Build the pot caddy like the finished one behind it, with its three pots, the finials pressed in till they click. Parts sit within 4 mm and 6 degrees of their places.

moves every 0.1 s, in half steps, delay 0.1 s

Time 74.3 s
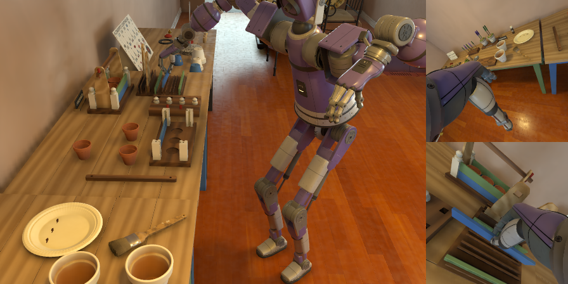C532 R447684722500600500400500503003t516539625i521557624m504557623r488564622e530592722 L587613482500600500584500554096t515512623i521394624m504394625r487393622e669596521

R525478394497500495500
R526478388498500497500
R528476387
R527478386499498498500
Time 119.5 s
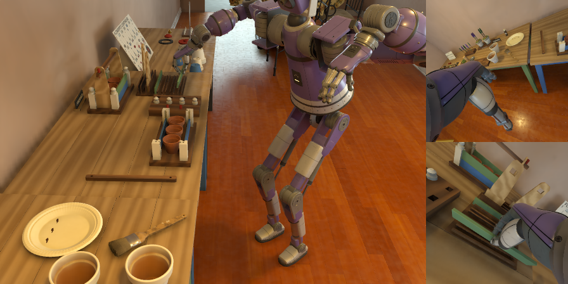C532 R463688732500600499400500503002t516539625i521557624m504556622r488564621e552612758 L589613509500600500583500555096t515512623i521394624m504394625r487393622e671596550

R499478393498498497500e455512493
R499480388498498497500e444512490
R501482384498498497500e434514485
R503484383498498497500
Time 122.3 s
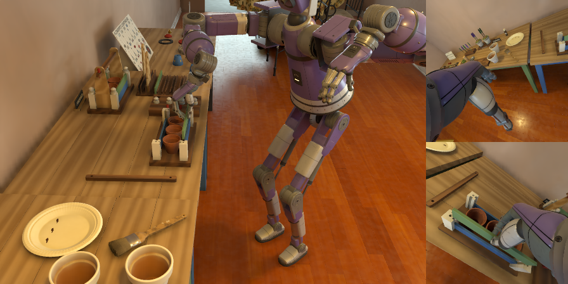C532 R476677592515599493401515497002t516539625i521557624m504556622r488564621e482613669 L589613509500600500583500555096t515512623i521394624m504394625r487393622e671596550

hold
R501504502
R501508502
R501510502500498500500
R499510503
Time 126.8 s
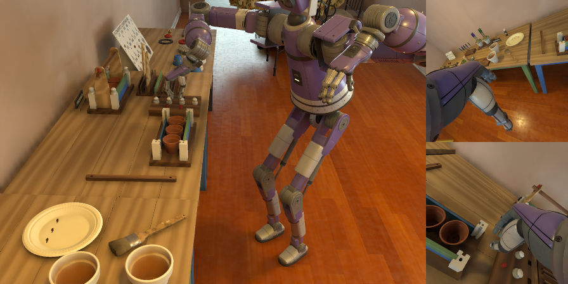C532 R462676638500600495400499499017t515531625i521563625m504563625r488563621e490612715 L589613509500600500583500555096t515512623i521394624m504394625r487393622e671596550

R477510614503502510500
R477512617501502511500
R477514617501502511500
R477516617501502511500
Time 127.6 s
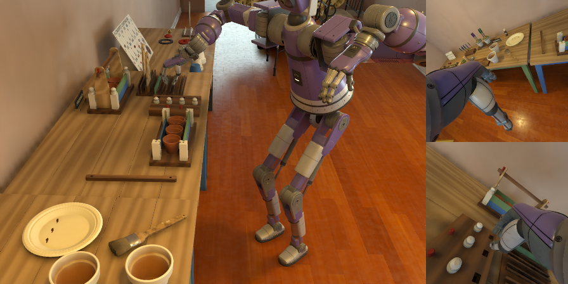C532 R452682685484599498401484501017t515531625i521563625m504563625r488563621e521615748 L589613509500600500583500555096t515512623i521394624m504394625r487393622e671596550

R464520610501502511500e549500521
R459520611501502511500e539500517
R459522606501502511500e527504510
R458524604502502512500
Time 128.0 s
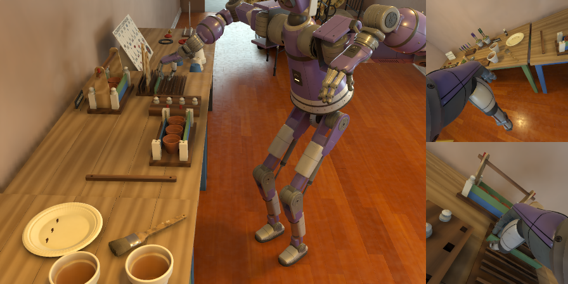C532 R444686708477597499403477502017t515531625i521563625m504563625r488563621e532615753 L589613509500600500583500555096t515512623i521394624m504394625r487393622e671596550

R459526597501502511500
R462528586502502508500
R472528560501502506500
R483524535
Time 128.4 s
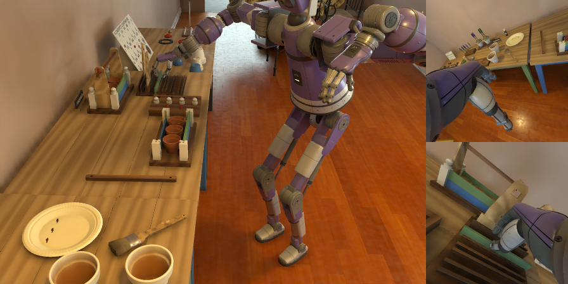C532 R435691728471596500404471503017t515531625i521563625m504563625r488563621e533616754 L589613509500600500583500555096t515512623i521394624m504394625r487393622e671596550

R494514513501500502500
hold
hold
R500500500
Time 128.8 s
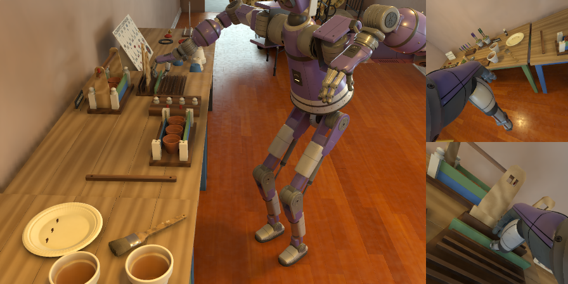C532 R433695733469595501405469503017t515531625i521563625m504563625r488563621e532618753 L589613509500600500583500555096t515512623i521394624m504394625r487393622e671596550

R500502500
R498514501
R498528501
R498532501
R499526498
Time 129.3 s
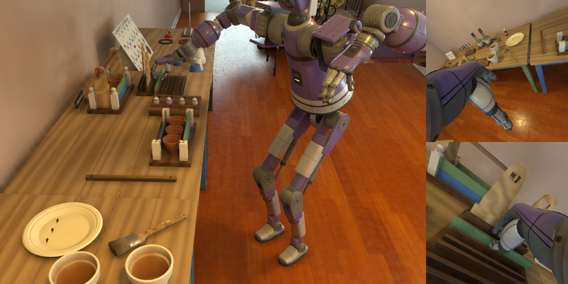C532 R433697733469595501405469503017t515531625i521563625m504563625r488563621e531619752 L589613509500600500583500555096t515512623i521394624m504394625r487393622e671596550

R501514497
hold
R500504500
Rm499501500
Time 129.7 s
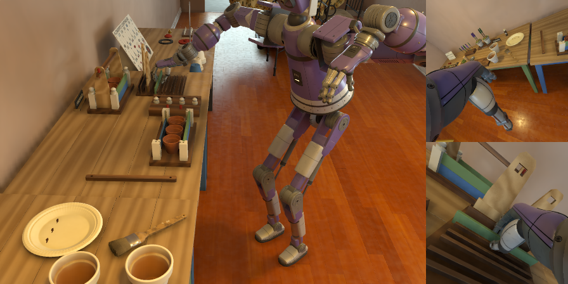C532 R433701733469595501405469503017t515531625i521563625m504562625r488563621e530621752 L589613509500600500583500555096t515512623i521394624m504394625r487393622e671596550

hold
Rt501508500i500496500m499500500
Rt502513498i500491497m500495500
Rt502514497i500491497m501492496
Rt502511497i500491497
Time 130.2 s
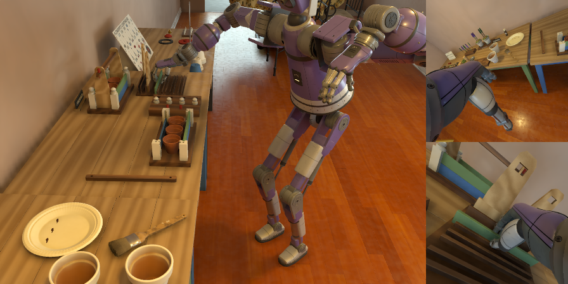C532 R433701733469595501405469503008t516537625i521559625m504561625r488563621e530621752 L589613509500600500583500555096t515512623i521394624m504394625r487393622e671596550

Rt502517494i500491497
Rt502519493
Ri499491496
Rm500495498
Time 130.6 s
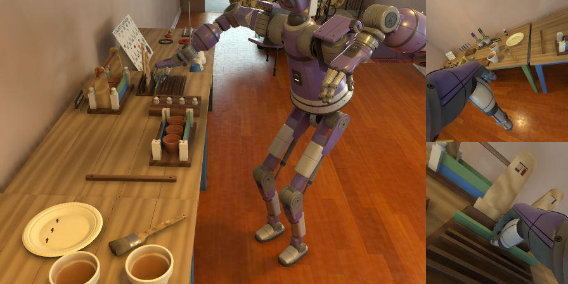C532 R433701733469595501405469503003t516539624i522557624m504558623r488563621e530621752 L589613509500600500583500555096t515512623i521394624m504394625r487393622e671596550

Ri499491497
hold
hold
hold
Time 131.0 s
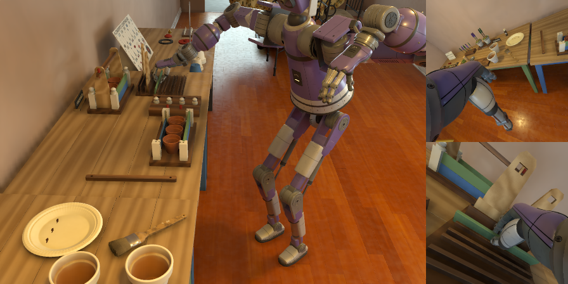C532 R433701733469595501405469503003t516540624i522558624m504558623r488563621e530621752 L589613509500600500583500555096t515512623i521394624m504394625r487393622e671596550

R500486500
R500474500
R500460500
R500456500
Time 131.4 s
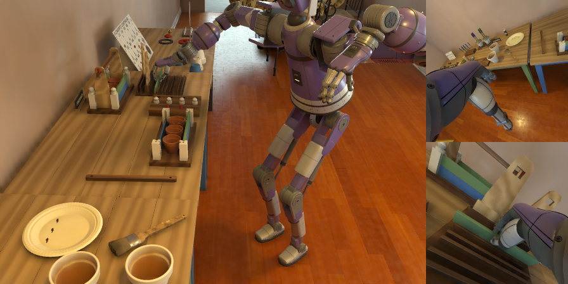C532 R433698733469595501405469503003t516540624i522558624m504558623r488563621e531620752 L589613509500600500583500555096t515512623i521394624m504394625r487393622e671596550

R500462500
R501474502
R500488500
hold
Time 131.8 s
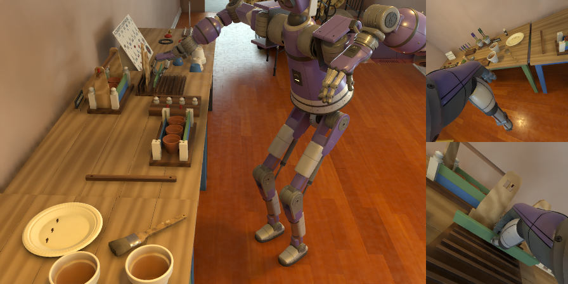C532 R433691733469595501405469503003t516540624i522558624m504558623r488563621e533616753 L589613509500600500583500555096t515512623i521394624m504394625r487393622e671596550

hold
R500500500
R502498499
R509486488
R518476471
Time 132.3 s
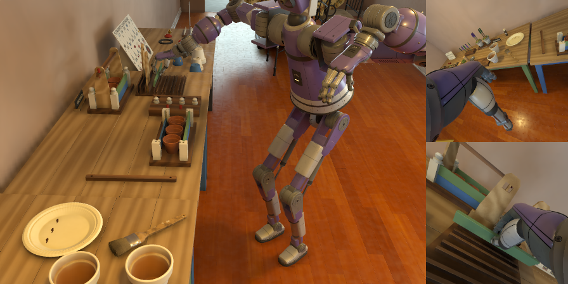C532 R433690733469595501405469503003t516540624i522558624m504558623r488563621e533616753 L589613509500600500583500555096t515512623i521394624m504394625r487393622e671596550

R531472446499500498500
R538476421500500496500e515498506
R538480400499500494500e497504499
R533482392e480506493
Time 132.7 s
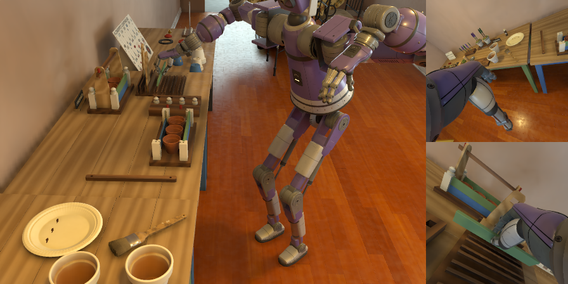C532 R440685720471596501404471503003t516540624i522558624m504558623r488563621e536614755 L589613509500600500583500555096t515512623i521394624m504394625r487393622e671596550

R525486387500500496500e459504484
R518488382499500494500
R510488384499500494500
R505488382500498496500
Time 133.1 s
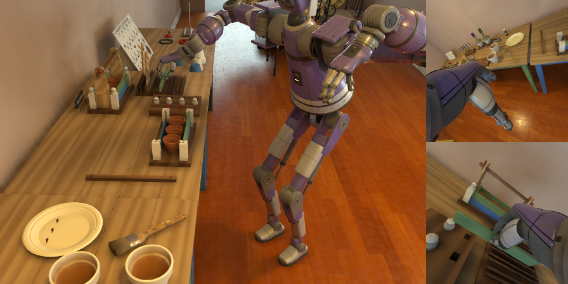C532 R445682697474597500403474504003t516540624i522558624m504558623r488563621e528615752 L589613509500600500583500555096t515512623i521394624m504394625r487393622e671596550

R502490382500498496500
R500490383499500494500
R499488381499500494500
R497490385500500496500e413488416
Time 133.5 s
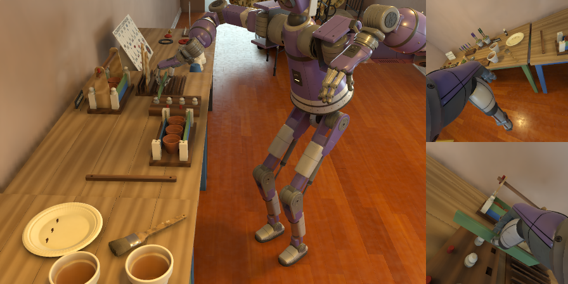C532 R445680673478597500403478503003t516540624i522558624m504558623r488563621e510615741 L589613509500600500583500555096t515512623i521394624m504394625r487393622e671596550

R497490385500500496500e420490407
R496488380500500496500e425486400
R501492380
R502490382500498496500
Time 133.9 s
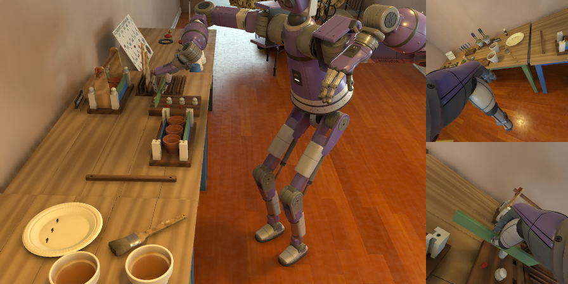C532 R445678649481598500402481503003t516540624i522558624m504558623r488563621e494613722 L589613509500600500583500555096t515512623i521394624m504394625r487393622e671596550

R506490381
R507490383500500496500e464494392
R510492384500500496500e473494387
R514492382500500496500e481496385
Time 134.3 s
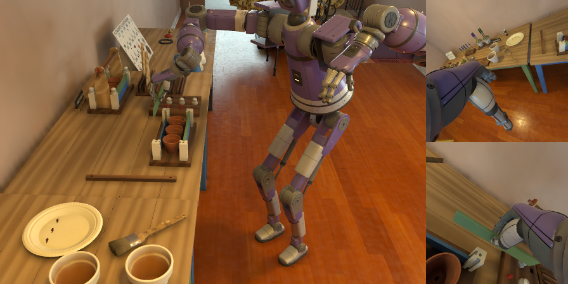C532 R446676625484599500401484503003t516540624i522558624m504558623r488563621e484612700 L589613509500600500583500555096t515512623i521394624m504394625r487393622e671596550

R518496386500500496500e490502389
R519496388498500497500e497504394
R518500398498500497500e505506403
R519506411e509508414
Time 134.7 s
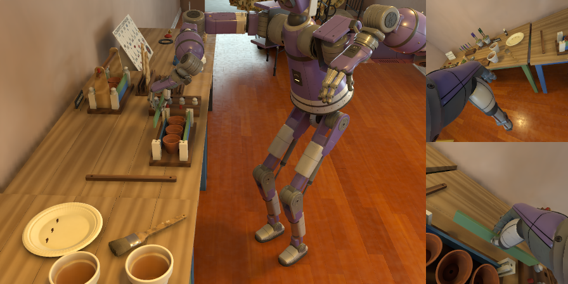C532 R450675601487599500401487503003t516540624i522558624m504558623r488563621e481612677 L589613509500600500583500555096t515512623i521394624m504394625r487393622e671596550

R514514439
R507520468
R501512490
R501504497
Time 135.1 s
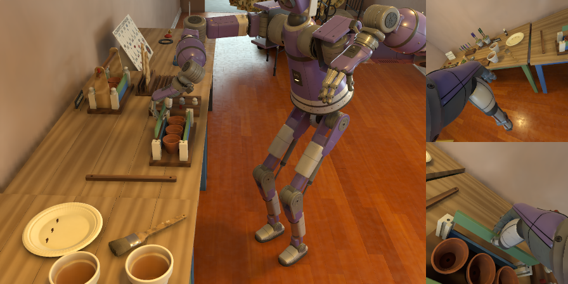C532 R452678590488599499401488503003t516540624i522558624m504558623r488563621e483614664 L589613509500600500583500555096t515512623i521394624m504394625r487393622e671596550

hold
hold
R500506500499500498500
R500512500
R501516502501500497500
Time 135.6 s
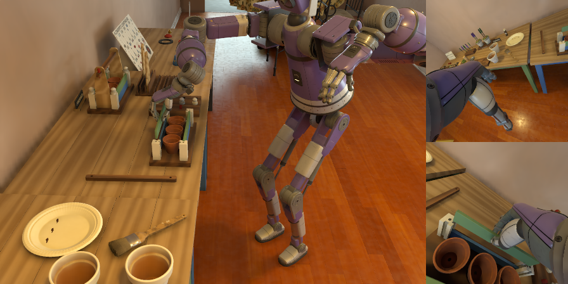C532 R452679590489599499401489503003t516540624i522558624m504558623r488563621e483615663 L589613509500600500583500555096t515512623i521394624m504394625r487393622e671596550

R500514500
R500510500
hold
hold
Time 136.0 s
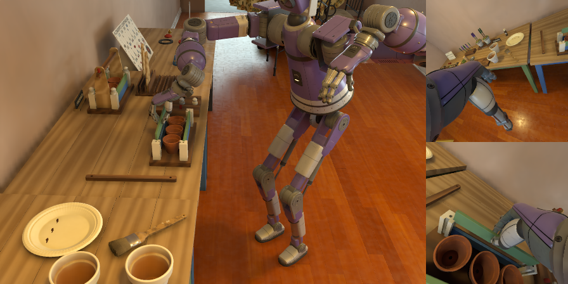C532 R452682590489599499401489503003t516540624i522558624m504558623r488563621e483617663 L589613509500600500583500555096t515512623i521394624m504394625r487393622e671596550

hold
R500518500
R500534500
R500542500
R500534500
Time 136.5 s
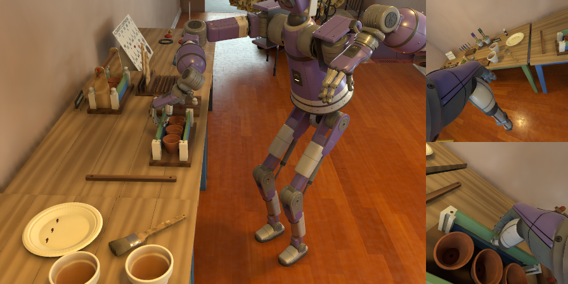C532 R452686590489599499401490503003t516540624i522558624m504558623r488563621e483619662 L589613509500600500583500555096t515512623i521394624m504394625r487393622e671596550

R500520500
R500506500
hold
hold
Rt499493500i500504500m500504500
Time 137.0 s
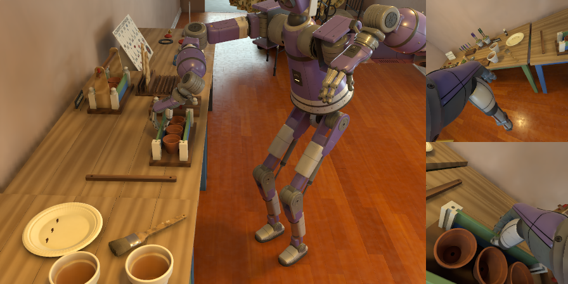C532 R452689590489599499401489503003t516540624i522558624m504558623r488563621e484621662 L589613509500600500583500555096t515512623i521394624m504394625r487393622e671596550

Rt500495499i499504500m501504499
Rt500496498m501504499
Rt499492499i499504499m501504499
Rt498493501i500505500m499507502
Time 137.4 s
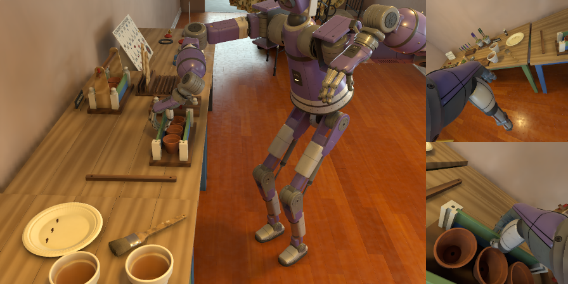C532 R452690590489599499401489503011t516535623i521561624m505562622r488563621e484621662 L589613509500600500583500555096t515512623i521394624m504394625r487393622e671596550

Ri500505501m499505503
Rt498497502i500503501m499503502
Rt499497502
hold
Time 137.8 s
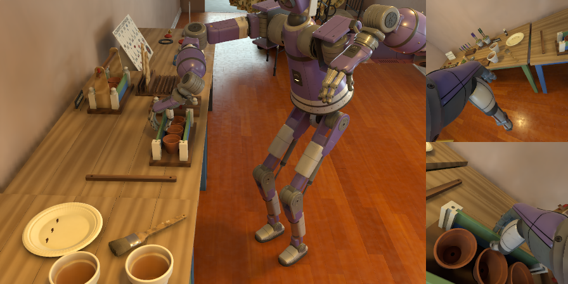C532 R452689590489599499401489503021t515531624i521566625m504568625r488563621e484621662 L589613509500600500583500555096t515512623i521394624m504394625r487393622e671596550

Rt499495501
Rt499493501
Rt499491501
R501500502t500495500i500501501m500500501r500505501
R503486501t500495500e498486501
